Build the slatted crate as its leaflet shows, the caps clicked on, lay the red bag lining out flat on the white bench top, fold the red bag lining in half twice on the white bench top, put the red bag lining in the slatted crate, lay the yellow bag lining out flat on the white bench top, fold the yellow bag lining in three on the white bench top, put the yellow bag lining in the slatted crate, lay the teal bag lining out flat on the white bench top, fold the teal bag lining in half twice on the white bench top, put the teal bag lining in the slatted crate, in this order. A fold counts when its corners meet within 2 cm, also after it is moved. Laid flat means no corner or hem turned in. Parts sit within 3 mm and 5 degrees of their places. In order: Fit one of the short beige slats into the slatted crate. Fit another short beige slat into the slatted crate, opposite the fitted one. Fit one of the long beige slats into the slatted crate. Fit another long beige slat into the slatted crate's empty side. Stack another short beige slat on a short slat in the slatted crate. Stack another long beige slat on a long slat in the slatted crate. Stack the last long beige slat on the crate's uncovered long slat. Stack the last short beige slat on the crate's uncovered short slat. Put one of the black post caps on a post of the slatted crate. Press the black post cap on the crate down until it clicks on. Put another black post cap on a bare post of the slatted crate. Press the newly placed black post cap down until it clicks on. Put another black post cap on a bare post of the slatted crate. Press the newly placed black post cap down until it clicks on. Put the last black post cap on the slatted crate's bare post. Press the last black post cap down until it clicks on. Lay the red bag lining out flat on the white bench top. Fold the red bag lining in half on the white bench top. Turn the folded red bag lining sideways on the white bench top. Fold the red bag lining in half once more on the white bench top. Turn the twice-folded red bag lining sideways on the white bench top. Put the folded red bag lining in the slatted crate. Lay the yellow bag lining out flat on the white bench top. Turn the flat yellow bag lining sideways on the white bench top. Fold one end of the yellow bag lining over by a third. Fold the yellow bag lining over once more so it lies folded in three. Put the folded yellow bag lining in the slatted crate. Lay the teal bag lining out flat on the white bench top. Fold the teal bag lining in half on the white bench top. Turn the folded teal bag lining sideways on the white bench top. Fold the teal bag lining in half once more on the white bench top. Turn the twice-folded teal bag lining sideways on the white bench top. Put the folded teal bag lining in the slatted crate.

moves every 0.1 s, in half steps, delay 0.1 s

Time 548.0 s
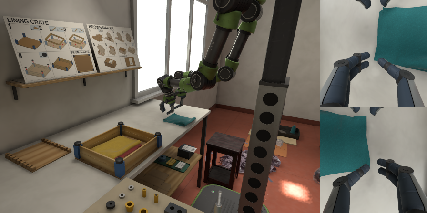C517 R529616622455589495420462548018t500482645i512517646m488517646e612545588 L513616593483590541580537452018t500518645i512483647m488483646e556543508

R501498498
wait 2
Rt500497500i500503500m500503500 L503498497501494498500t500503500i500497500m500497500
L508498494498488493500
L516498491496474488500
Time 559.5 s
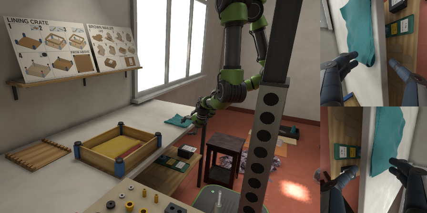C517 R568632594426564521438424518071t500456645i512543647m488543646e669540563 L547632561449564557543577452070t500544645i512457646m488457646e575546460

R500500500 L500500500
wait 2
R500508500 L501510498
R500518500 L499520497
R500532500500502500500 L499532497500498500500
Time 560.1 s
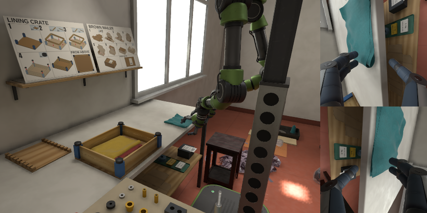C517 R568633595426564521438424518071t500456645i512543647m488543646e668540563 L547634561449564557543577452070t500544645i512457646m488457646e575546461

R501538498 L499538497
R503536497500502500500 L504534495
R508524494 L507524492
R516512491 L517512489
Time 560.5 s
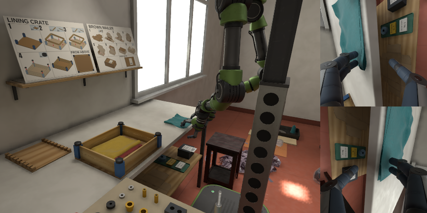C517 R568639594426564521438423518071t500456645i512543647m488543646e666541564 L547639561448564557543577453070t500544645i512457646m488457647e575546463

R524504485 L524506485
R532502479 L530502479m500502500
R535502478 L533502477i500503500m500503500
R530500481i500498500m500498500 L530500479m500504500
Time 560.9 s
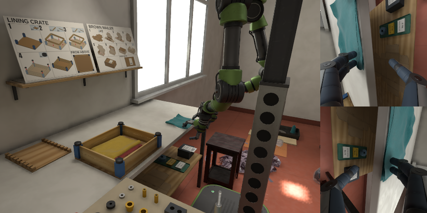C517 R572639592426564521438423518073t500456645i512545647m488545646e670540565 L551640558448564557543577453073t500544645i512454646m488454646e573546461

R522498484t500504500i500496500m500495500 L524498485t500496500i500505500m500505500
Rt500512500i500488500m500488500 Lt500488500i500512500m500512500
R504496495t500512500m500488500 L505496497t500488500i500512500m500512500
R498494499t500512500i500488500m500488500 L500496500t500488500i500512500m500512500
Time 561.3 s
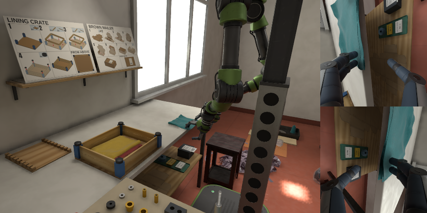C517 R575639590426564522439423518060t500464645i512541647m488541647e673539566 L554639557448564557543577453060t500536646i512458647m488458647e572545459

R497496501t500512500i500501500m500501500 L497496501t500488500i500499500m500499500
R497496501t500512500 L497496501t500488500
R496496501t500512500 L496496501t500488500
R493492502t500500499i500497500m500497500 L495494503t500499500i500503500m500503500
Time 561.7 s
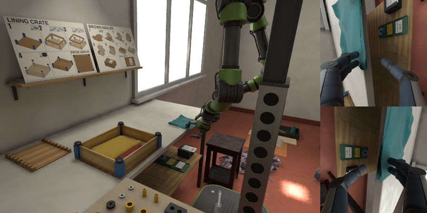C517 R574638590426564521438423518048t500476646i512541647m488541647e673539566 L554638557448564557543577453048t500524646i512459647m488458647e572546459

R493492502t500503498i500491499m500491499 L497492503t500497498i500509499m500509499
R495492503t500505500i500493500m500493500 L497492503t500496500i500507500m500507500
R496492501t500503501i500488500m500488500 L497492503t500495500i500512500m500512500
R496492501t500502501i500488500m500488500 L497492503t500497501i500512500m500512500
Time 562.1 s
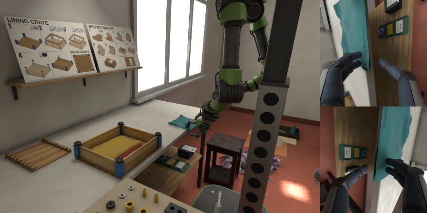C517 R573637590427564521438423518035t500482645i512533647m488534646e673539566 L553637558449564557543577452035t500518645i512466646m488465646e572545459

R496494501t500502500i500488500m500488500 L497492503t500498500i500512500m500512500
R496494501i500487500m500488500 L497494503i500512500m500512500
R496496501t500502500i500488500m500488500 L497496503t500499500i500512500m500512500
R496496501t500505499i500495499m500496499 L497496503t500498499i500502499m500502499
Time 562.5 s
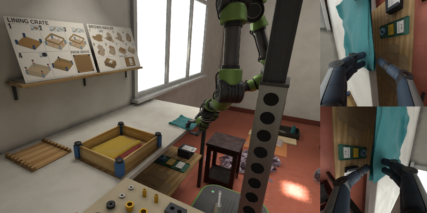C517 R572636590426564521439423518025t500483645i512524648m488525647e673539566 L553636558449564557543577453025t500517645i512475647m488474647e572545459

R497496501t500511496i500491496m500492497 L497496503t500491497i500506498m500506498
R497496501t500504499i500493498m500494498 L495496503t500496498i500505498m500505498
R496496501t500506497i500489497m500490497 L495494503t500492497i500510498m500510498
R496496501t500508497i500488497m500488497 L497494503t500490496i500512497m500512497
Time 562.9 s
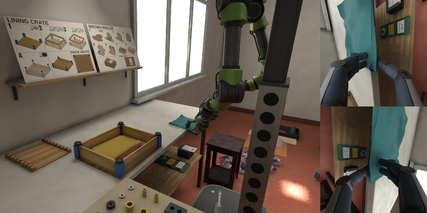C517 R572635591426564521439423518012t500490643i512518646m488519646e673539566 L552635559449564557543577453015t500511643i512479646m488479646e573546459

R496494501t500509496i500488496 L497494501t500491496
R498494499 L499494502t500493497i500509497m500510497
R500494500i500490497m500491498 L499494502t500494498i500509498
R500494500t500506497i500490497 L499494502i500508498
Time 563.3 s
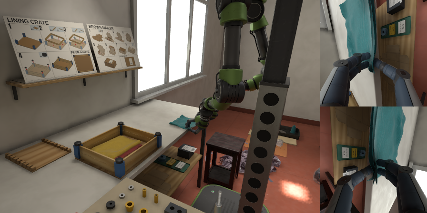C517 R571633591426564521439423518003t500494642i512514645m488514645e673539566 L551633560448564557543577453003t500505641i512485645m488484645e573545459

R500496500 L497494501t500494498i500508498
Rt500504499i500493498m500495498 Li500508497m500509497
R500498500t500500501i500497500m500498500 L500498500t500494497
Rt500498502i500499500m500500501 Lt500497500i500505499m500505499
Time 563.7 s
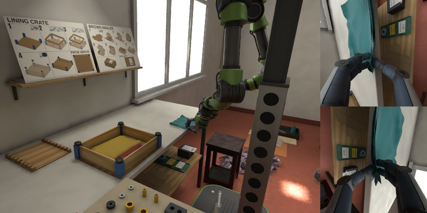C517 R571633591426564521438423518002t500494642i512513645m488513645e673539566 L551633560449564557543577452002t500505642i512486645m488485645e573545459

Ri500498500m500499500 Lt500502501i500502500m500501500
R498500499t500501500i500497499m500498499 Lt500502502i500501500
Rt500503499i500496499m500497499 Lt500501501i500502500m500502500
Rt500504499i500496499m500497499 Lt500499500m500503500
Rt500501500i500498500m500499500 Lt500497499i500503499
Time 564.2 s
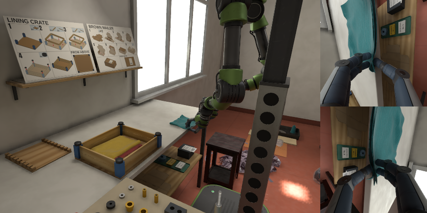C517 R571632591427564521438423518003t500492644i512512645m488513645e673539566 L551633560449564557543577452004t500507643i512487646m488486645e573545459

Rt500501500 Lt500496499i500504499m500504499
Rm500498500 Lt500495498i500505498m500505498
Rt500502499i500497499 Lt500494498m500506498
Lt500497499i500504499m500504499
Rm500498499 Lt500499500i500502500m500502500
hold
R500496500 L500498500m500503499
R503490499500502500500 L501490498501498498500t500497499i500503499m500504499
R505478497497504501500 L503478497t500496499i500504499
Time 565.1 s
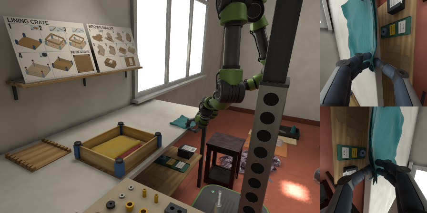C517 R571632591427564522438423518003t500492644i512512646m488512646e673539566 L551632560449564557543577453003t500507644i512487646m488486646e573545459

R508464494497504503500 L506462494503494497500t500496498i500504498m500504498
R511444493495506503500t500502499i500497499m500498499 L511444493506494496500t500496498i500505498m500504498
R511424491492508504500t500503499i500496499m500497499 L513424494508492494500t500496498m500505498
R511406493490510505500 L511408493508490494500t500495498
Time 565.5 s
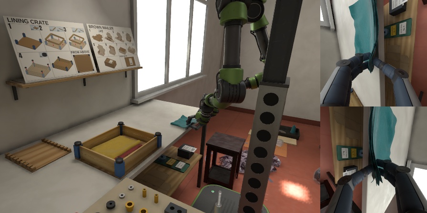C517 R572624590426564522440423522001t500493643i512511646m488512645e678536565 L553624559448564557547577456001t500506643i512488646m488487645e572544454

R511394493490510505500t500504499 L508394494508490494500i500505498
R508386494490510505500m500497499 L506386494508490494500
R505380497492508506500t500506498i500495498m500495499 L505378497510490495500t500494498i500506498m500506499
R500376500493508508500t500507497i500493497m500494498 L500374500510492497500t500493497i500507498m500507498
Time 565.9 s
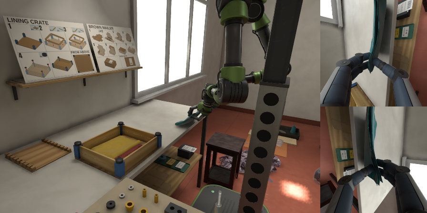C517 R573608589426563523443423529001t500493644i512511646m488512646e683532563 L554609558447564557551577461001t500505644i512488646m488488645e572543450

R497372503497506508500t500508497i500492497m500493498 L497372503508494501500t500491496i500508497m500508497
R488374504499504508500t500509496i500491497m500492497 L487374506508496503500t500490495i500510496m500509496
R474382508502502507500t500510495i500491496 L473382510506498506500t500489494m500510496
R455400514502502507500t500511495i500490496m500491496 L452400516504500506500
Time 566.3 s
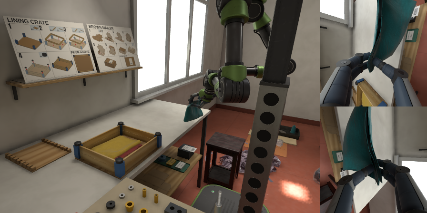C517 R572588589424561524447422533000t500494644i512511646m488511646e688529560 L553588559446561558553578467000t500505644i512488646m488488646e572541446

R433422522503504505500i500489496 L430422525503502503500
R410446529499504502500 L407446532500504500500t500489495
R391468535498506499500 L383470539498506499500
R377484538497506497500 L368486542497506497500
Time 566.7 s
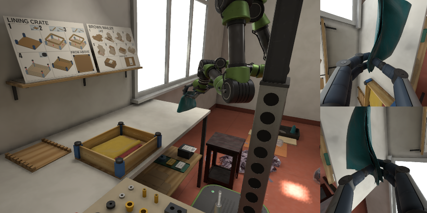C517 R562575593423559525450420533000t500494644i512511646m488511646e681534562 L542575563446560559551579467000t500505643i512488646m488488646e578543451

R368494540497508495500 L361496543495506496500
R364496538496508494500 L356498544495506496500
R364498538496508494500 L356498544495506496500
R364496538496506494500 L357498542497506497500
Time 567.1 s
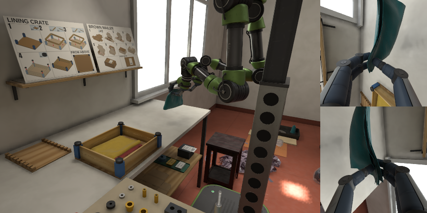C517 R537574600427562528449423538000t500494644i512511646m488511646e650546570 L516574571450563560552577462000t500505644i512488646m488488646e578548473

R367496537497506495500 L359498543497508495500
R367496537497506495500 L359498541497508495500
R367496537497508495500 L359496543497508495500
R367496537495508496500 L359496541495506496500
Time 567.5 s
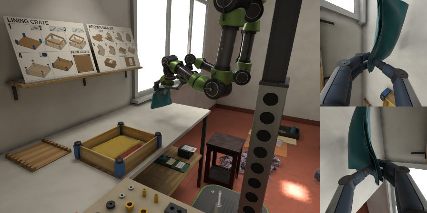C517 R518574606429564529448425540000t500494644i512511646m488511646e632548575 L495575578455565561552575459000t500505644i512488646m488488646e569548486

R367496537495508496500 L359496543495506496500
R369496538495508496500 L361496542495506496500
R371496537497508495500 L363496542497506497500
R381496533497506495500 L373496539497506497500
